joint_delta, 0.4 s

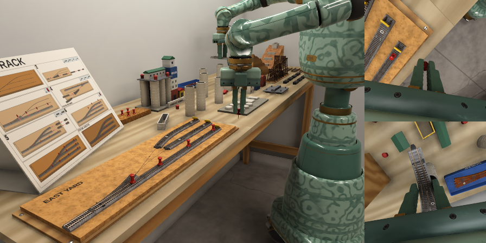R joints 66 89 -81 109 -122 87 -123, 340 -486 136, 0 -1 -100, 88 48 0, 29. L joints 76 29 -90 55 -123 88 -109, 577 272 68, 0 0 -100, -94 34 0, 9. Torso joints 426. Base. Camera 937 1068 318, -22 -92 -31, -97 24 -3

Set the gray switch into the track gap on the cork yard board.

R561393457578429560766472 L501501500501500501500492 B500500500
